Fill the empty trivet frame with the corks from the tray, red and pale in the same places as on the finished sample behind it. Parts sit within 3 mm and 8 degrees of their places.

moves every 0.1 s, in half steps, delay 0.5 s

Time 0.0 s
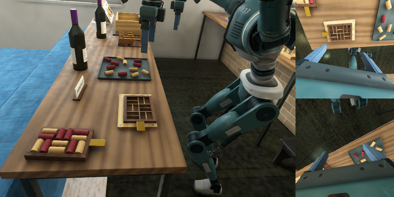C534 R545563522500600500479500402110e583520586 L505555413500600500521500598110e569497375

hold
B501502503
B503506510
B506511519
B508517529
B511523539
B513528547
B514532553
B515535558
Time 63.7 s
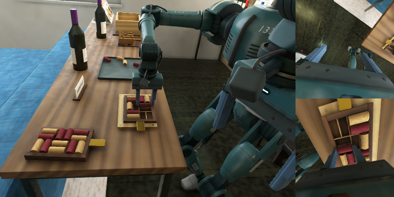C534 R507613408501600500400501491053e507544482 L541555300500600500463500593110e616499305

R486458542500506500500
R480464564500510500500
R472470584498512499500
R467476599500514500500
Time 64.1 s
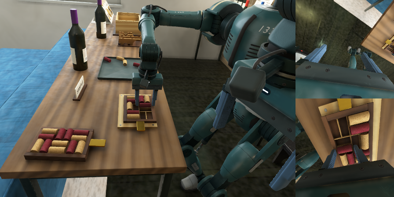C534 R507613408501600500400501491055e507545482 L541555300500600500463500593110e616499305

R464482605500516500500
R463488607500514500500e539492588
R464494609501514498500e543492581
R464496609501514498500
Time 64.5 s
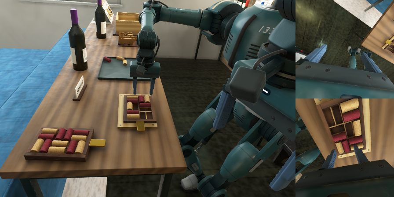C534 R503605419500600500400500495055e508541491 L541555300500600500463500593110e616499305

R463500607502516501500
R463500607502516501500
R465502608500514500500
R464504609500514500500
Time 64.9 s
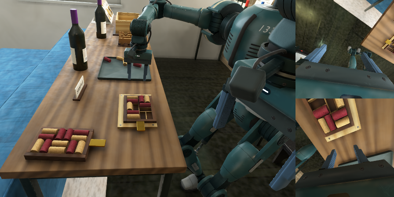C534 R496602441500600499400500506055e515539511 L541555300500600500463500593110e616499305

R462508608500514500500
R463510607502514501500
R465510608502516501500
R465510608500516500500
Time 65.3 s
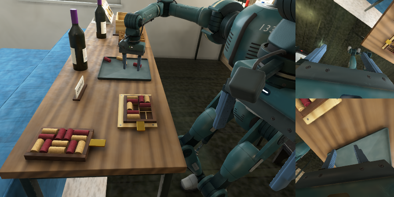C534 R488601464500600500401500517055e526540527 L541555300500600500463500593110e616498305

R463514607500514500500
R464516605502514501500
R467516598502514501500
R472516584500516500500
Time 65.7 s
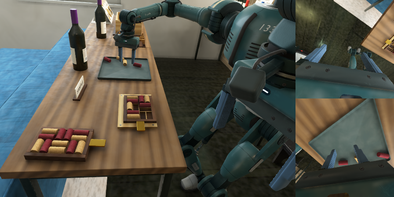C534 R481603487500600500404500527055e536541536 L541555300500600500463500593110e616498305

R476514566500516500500
R483512548502514501500
R492506525
hold
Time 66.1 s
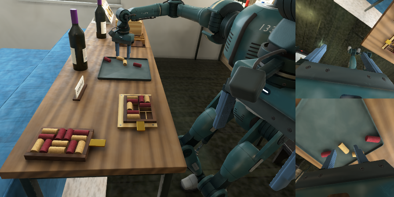C534 R473606509501600500407501538055e541542540 L541555300500600500463500593110e616498305

hold
hold
R497512501
R497524501500502500500
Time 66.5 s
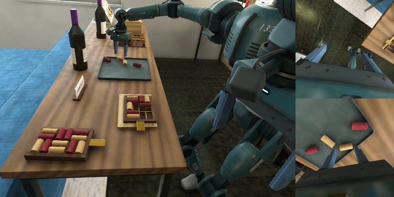C534 R469609522501600499412501547055e541543540 L541555300500600500463500593110e616498305

R498528499
R501520498
R500510500
hold
hold
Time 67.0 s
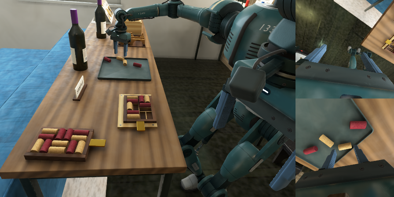C534 R469610522500600500412500547055e541543540 L541555300500600500463500593110e616498305

R500500500500500500486
hold
hold
hold
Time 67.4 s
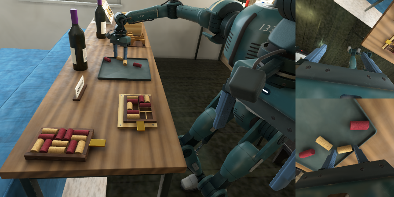C534 R469614522500600500412500548055e540544539 L541555300500600500463500593110e616498305

hold
R500502500500500500496
hold
hold
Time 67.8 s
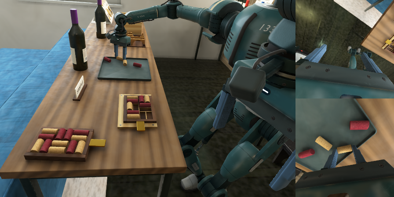C534 R469614523500600500412500548045e540544539 L541555300500600500463500593110e616498305

R502482492
R503464484
R511452465500506500500
R517452444500514500500
R521458421500518500500
R525468408498520499500e490488493 Le499500502
R530476399498520499500
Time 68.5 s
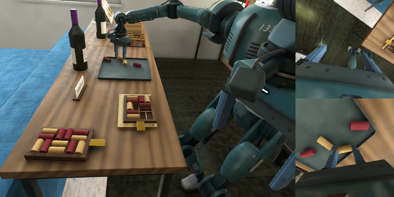C534 R469612521500600500412500548044e541544539 L541555300500600500463500593110e616498305

R530482399500520500500
R530490399501520498500
R529492396499522497500
R529496396498522499500
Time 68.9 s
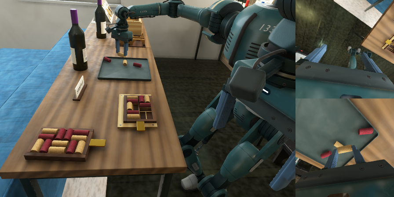C534 R472602508500600500417500556044e541542540 L541555300500600500463500593110e616498305

R529498396498520499500e462488464
R528498398500520500500e457488456
R528500398500520500500
R531504397498522499500
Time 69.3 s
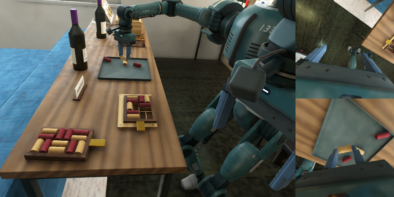C534 R479599487500600500427500568044e537541537 L541555300500600500463500593110e616498305

R531504397498522499500
R531506397500520500500
R529508396500520500500
R528508398500522500500e459496420
